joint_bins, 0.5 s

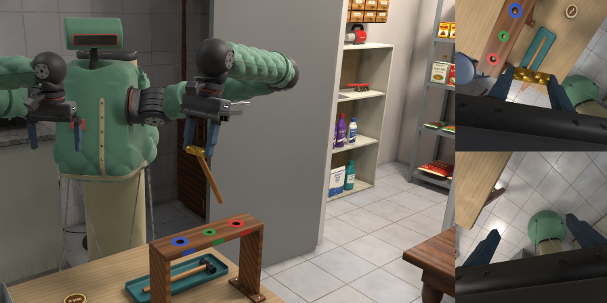R joints 105 23 -83 107 -73 98 -93, 637 75 296, 0 0 -100, 0 -100 0, 110. L joints 132 60 -117 90 111 -86 -7, 808 480 361, 20 -14 -97, -56 -83 1, 54. Torso joints 537. Camera 1803 575 685, -95 -3 -31, -4 100 3

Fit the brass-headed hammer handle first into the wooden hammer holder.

128 128 128 128 128 128 128 255 123 150 144 114 138 176 96 103 127
